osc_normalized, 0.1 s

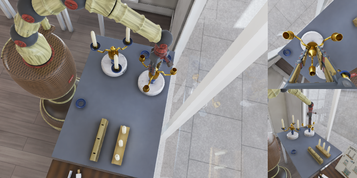R 700 185 205, 0 -1 -100, -47 -88 1, 36. Camera 762 -411 1247, -11 38 -92, 92 39 5

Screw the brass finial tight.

[-0.001, 0.002, 0.001, 0.002, 0.006, 0.281, 0.68]
